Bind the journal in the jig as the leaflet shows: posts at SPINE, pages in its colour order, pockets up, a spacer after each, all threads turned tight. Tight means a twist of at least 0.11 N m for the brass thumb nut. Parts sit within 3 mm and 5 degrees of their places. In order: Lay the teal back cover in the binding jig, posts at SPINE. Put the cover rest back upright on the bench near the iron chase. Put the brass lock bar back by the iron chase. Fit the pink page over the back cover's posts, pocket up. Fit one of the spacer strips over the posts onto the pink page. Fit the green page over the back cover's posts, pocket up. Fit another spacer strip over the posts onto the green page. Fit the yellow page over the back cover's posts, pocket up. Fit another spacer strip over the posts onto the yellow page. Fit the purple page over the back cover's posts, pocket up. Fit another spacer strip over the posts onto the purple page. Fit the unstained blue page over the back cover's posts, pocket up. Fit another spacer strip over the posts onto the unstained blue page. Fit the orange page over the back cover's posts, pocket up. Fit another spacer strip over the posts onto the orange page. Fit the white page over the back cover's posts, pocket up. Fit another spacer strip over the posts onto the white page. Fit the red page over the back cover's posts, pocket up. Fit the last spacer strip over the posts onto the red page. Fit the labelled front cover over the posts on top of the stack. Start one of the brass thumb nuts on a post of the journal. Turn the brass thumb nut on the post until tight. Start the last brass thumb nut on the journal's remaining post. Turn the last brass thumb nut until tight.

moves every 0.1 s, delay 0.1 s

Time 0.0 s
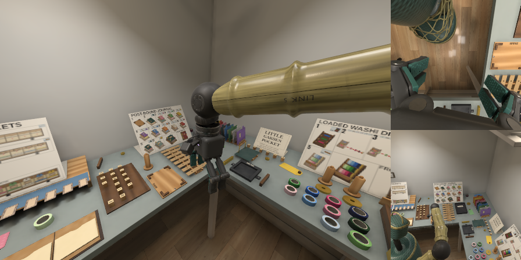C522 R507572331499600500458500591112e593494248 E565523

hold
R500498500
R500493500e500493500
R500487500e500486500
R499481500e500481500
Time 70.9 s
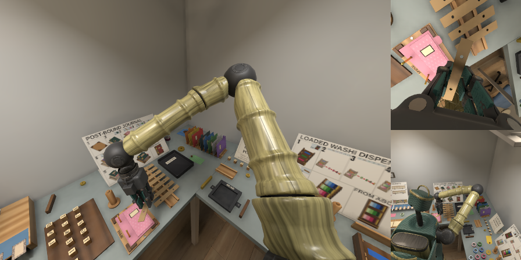C530 R445625328520598494596481519023e534521375 E471530

R468496485498460514500e490516507
R477505490500465514500e496516507
R485513494501471512500e500516508
R492517498501481507500e499515507
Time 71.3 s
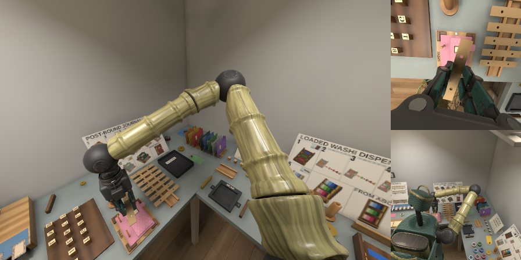C530 R433625322505600499574497567023e530527378 E471530

R497517500501491503500
R500511500
R500503499
hold
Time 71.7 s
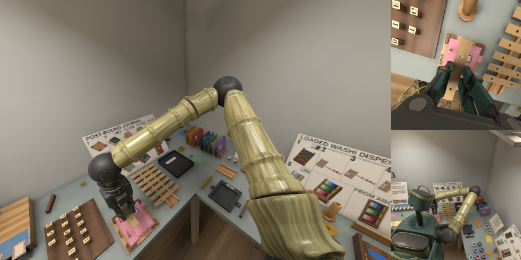C530 R432631322500600500565500576023e529530379 E471530

hold
R495502493
R490505487
R488511486
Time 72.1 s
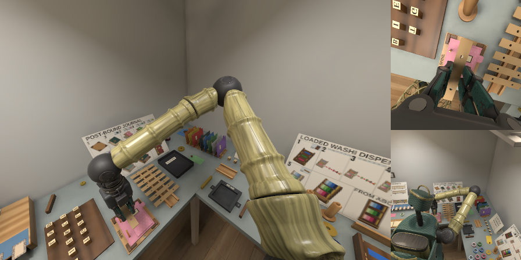C530 R431631320500600500565500576023e525530378 E471530

R490516489e481509500
R495517494e488511502
R499516498e494510503
R500520500e494511503
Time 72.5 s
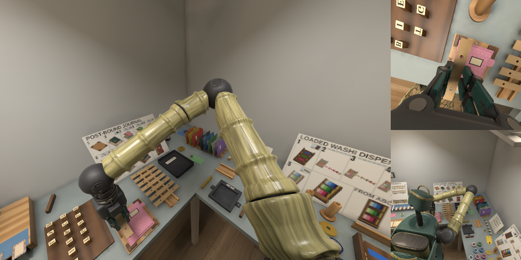C530 R427638316500600500565500576023e519533378 E471530

R500526500e492514504
R499526500e491514503
R500521500e494511503
R501512499
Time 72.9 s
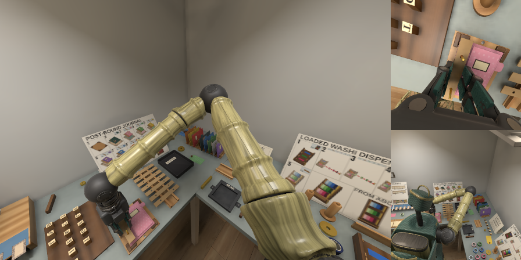C530 R427648316500600500565500576023e516539380 E471530

hold
R500500500
hold
R500500500500501500510
R500500500500500500505
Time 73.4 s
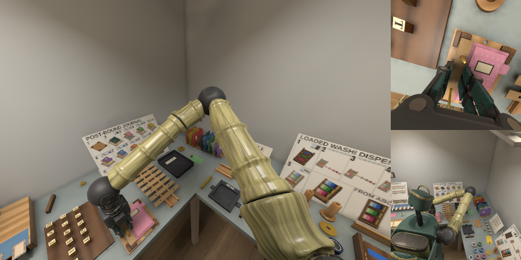C530 R428650316500600500565500576023e515540380 E471530

R500500500500500500500
hold
R500498500
R500491499
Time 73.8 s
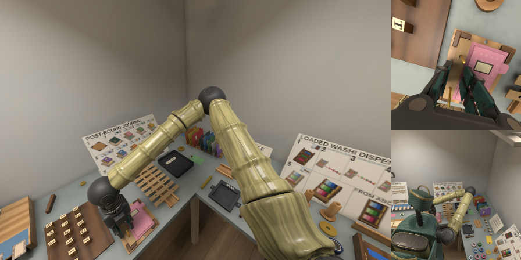C530 R428650317500600500566500575028e516540380 E471530

R500482500
R502467502500502500500e514484497
R505456507499505500500e526480498
R516457522498509501500e546482501
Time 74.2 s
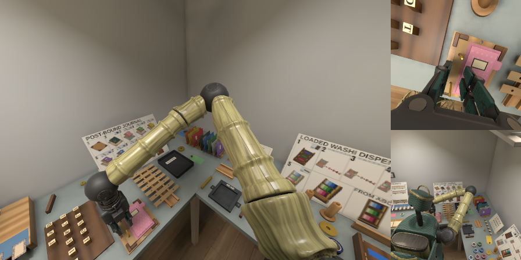C530 R428640317500600500567500574028e522533379 E471530

R527464536498512502500e562489503
R535473546497513502500e572498504
R537480551497514501500e574505503
R539484554497514500500e571508499
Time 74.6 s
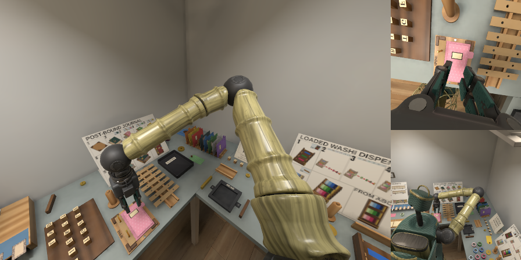C530 R440625333496600497579505561028e551531380 E471530

R540487555497514500500e568510495
R541488556497514500500e562511492
R541490555498513499500e556512491
R540490556498513498500e549511490
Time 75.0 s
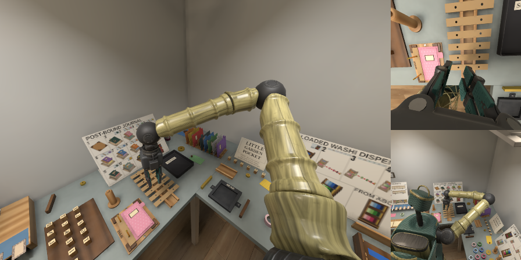C530 R457619357494600493590508543028e580536377 E471530

R539490555498513497500e543510489
R540490556499514497500e537509488
R540491556499514497500e532508489
R539491555499514496500e526505490
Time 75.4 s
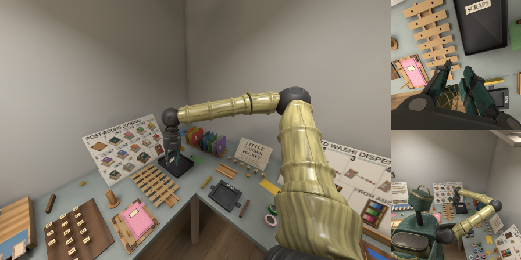C530 R474615381495599490597507524028e597540372 E471530

R540490556500515495500e521504491
R539490556500515495500e516505493
R539491556500515494500e512503495
R540491556500516494500e508501496
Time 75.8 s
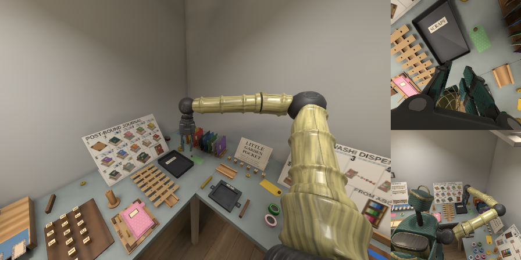C530 R491611405499599489600502502028e605543369 E471530

R539491555501516493500e503499498
R540492555502517493500e499498500
R540493555502518492500e496497501
R541495555502519492500e492496503
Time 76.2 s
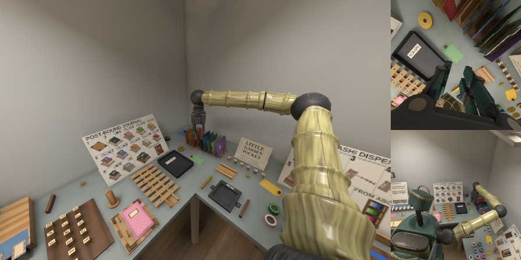C530 R509607428505599489597493478028e606543368 E471530

R541500554503520491500e489497505
R536509546503520491500e489501506
R528517533503518492500e491504506
R518521518503512495500e497506504
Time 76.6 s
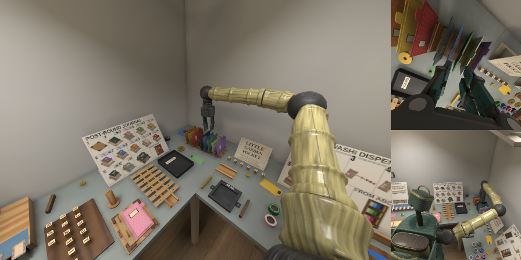C530 R525609449512599488585483451028e602543370 E471530

R508519505502506498500
R501511498
hold
hold
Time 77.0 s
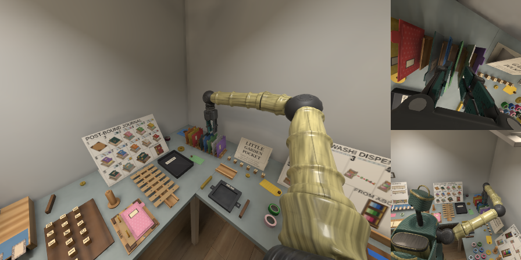C530 R529616452514598489580482443028e603545371 E471530

R500499500
R500501500500500499488
R500506499
R501513499
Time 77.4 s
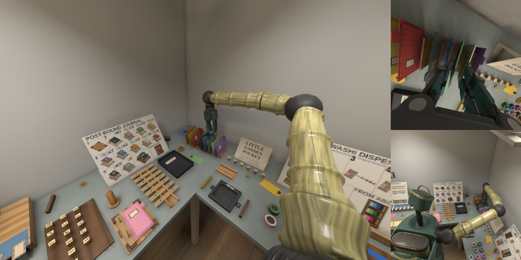C530 R529616452515598489580481443019e602545371 E471530

R503522498
R504527497
R503524497e504511501
R502517497
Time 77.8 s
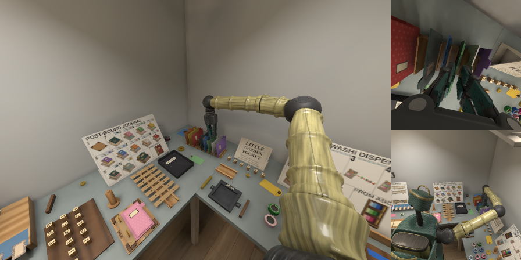C530 R530626451515598489580481443016e603549371 E471530

R500508498
hold
hold
hold
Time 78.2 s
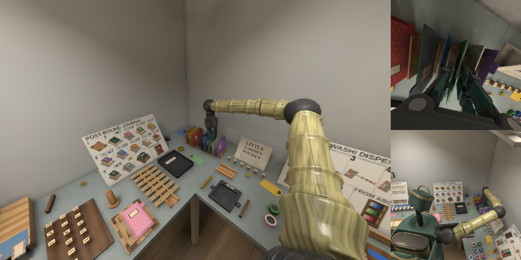C530 R531629451515598489580481443016e604549372 E471530

R500499499500500500483
hold
hold
hold
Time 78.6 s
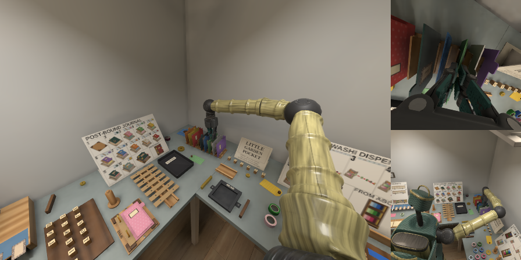C530 R531629450515598489580481443004e604549371 E471530

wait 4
R499499500
hold
hold
R497491500
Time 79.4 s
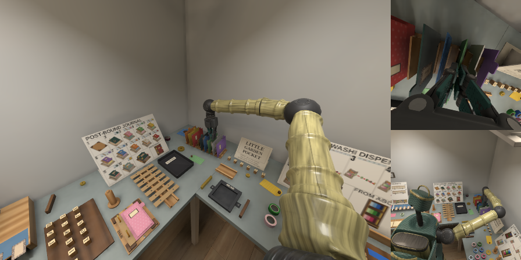C530 R531629451515598488580481443004e604549372 E471530

R496480502
R493463503
R491449505e492483499
R490440506e490481499
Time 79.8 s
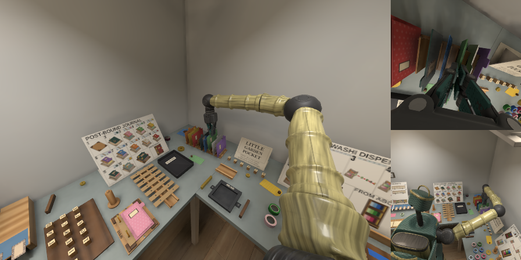C530 R528615452515598488580481443004e601544371 E471530

R489439505500500500500e487480499
R485448498499505499500e484480500
R479462487497512498500e483482501
R469478471497518497500e488486500
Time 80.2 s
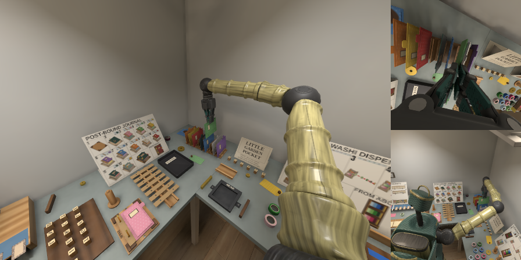C530 R522594451515598486575479437004e595536371 E471530

R461490457498521497500
R458501448497521498500
R458506445496522500500e499495498
R459510445495521502500e501499499
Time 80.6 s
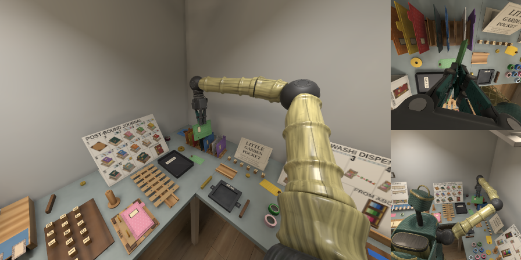C530 R507592434514597480555475420004e593532370 E471530

R460512444494520503500e501500500
R460512443492519503500e501501500
R459512442491519504500e500502501
R460513442490519505500e499504502
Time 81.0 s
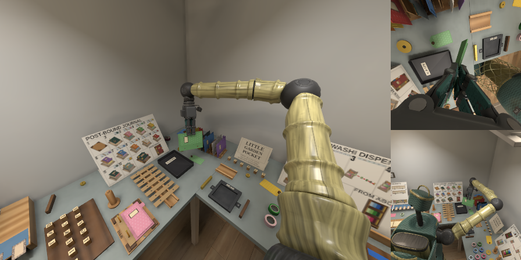C530 R488598407502595468527468409004e593531370 E471530

R462513443488518506500e501505502
R462512442486518506500e501508503
R462511442485518506500e501511504
R462512441483518507500
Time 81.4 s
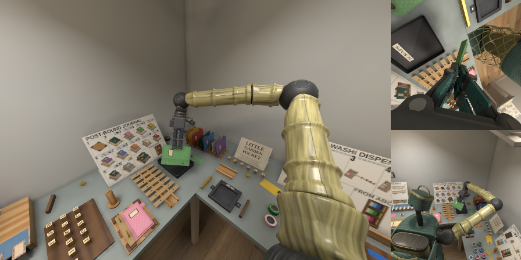C530 R471603382486587453506453412004e593533371 E471530

R463513441481517507500
R463513441478518507500
R464513442476518507500e502528510
R465515441473519507500e502537512
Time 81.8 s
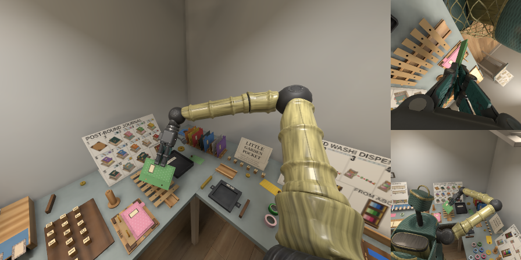C530 R456609357465568436490429430004e592541375 E471530

R468518444471519506500e503542512
R472526452470520505500e501549512
R478532464472518504500e501544510
R489530480482512502500e498533507
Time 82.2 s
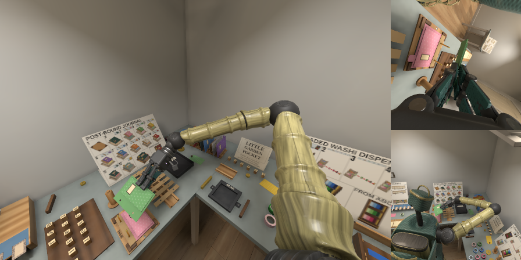C530 R443619336443536427481407469004e590557380 E471530

R497523493492506501500e501521503
R500512498e502509501
R500506499500501500500
hold
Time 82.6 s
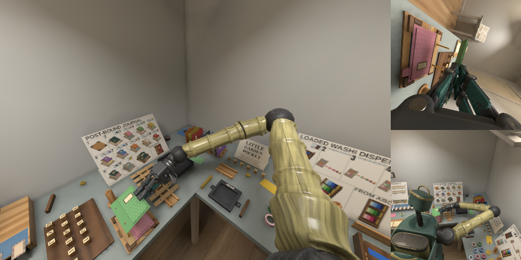C530 R443625334438531428480405477004e590563381 E471530

hold
hold
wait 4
R499507498499500500500
R498514497
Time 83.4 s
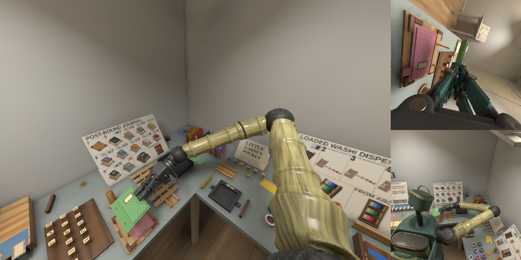C530 R443625334438531428480405476004e590563381 E471530

R497518497499500500500
R498519497499500500500
R499516498
R499514499
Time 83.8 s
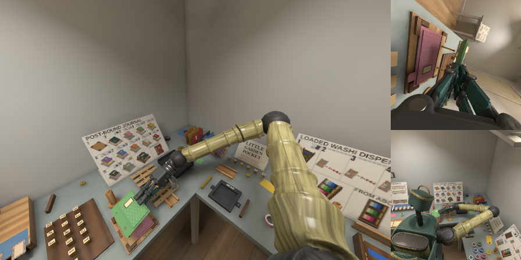C530 R442633333438530427480404478004e588568382 E471530

R500518500
R500523500
R500522500
R500518499
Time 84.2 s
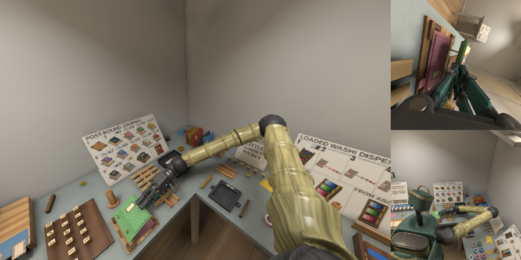C530 R442641333438529427480404478004e586573383 E471530

R500510499
R499503500
hold
R500500500
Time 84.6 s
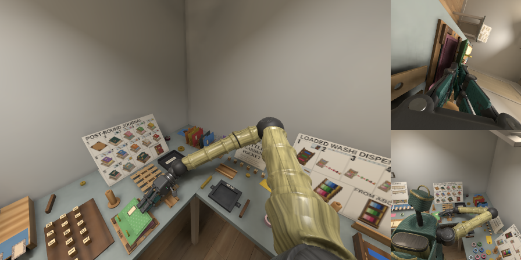C530 R442645333438530427480404478004e585575384 E471530

R500500499500500500518
R500500499
hold
hold
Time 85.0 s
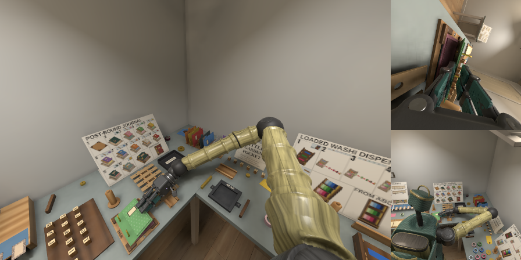C530 R442645333438530427480404478024e585575384 E471530

R501500501
R504500506
R509500511
R514499515501499500500
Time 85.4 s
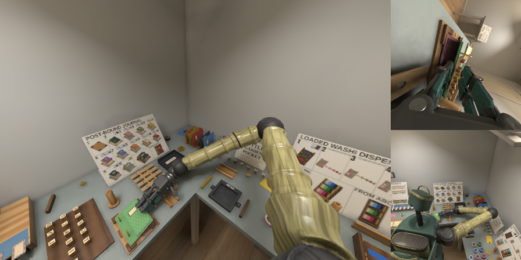C530 R443645335438530427480404478024e587574383 E471530

R517498517502496500500
R518490515503487499500e501490499
R520481511505477500500e487480503
R523472508507467502500e474474506
